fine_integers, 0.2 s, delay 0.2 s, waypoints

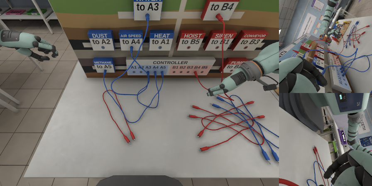R 454 -265 144, 25 40 -88, -56 81 20, 7, tips 15 25 90, 15 54 92, 5 37 62. L 503 277 264, 30 -32 -90, -3 94 -35, 7, tips 14 -25 90, 15 -53 92, 5 -36 62. Base. Head 0 41. Camera 184 0 506, 60 0 -80, 0 -100 0
45364,-26454,14446,-7557,26379,4535,722,1464,2521,9025,1464,5353,9188,546,3654,6203,50308,27652,26374,-1217,27996,-4959,715,1432,-2507,9016,1469,-5321,9153,527,-3642,6229,0,0,0,-10,7214

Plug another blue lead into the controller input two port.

48198,-37344,12086,-10519,24676,3481,767,1442,2574,9035,1462,5316,9148,508,3639,6215,50329,27652,26368,-1293,27990,-4932,729,1435,-2528,9031,1483,-5330,9176,520,-3672,6160,0,25,4,19,7212
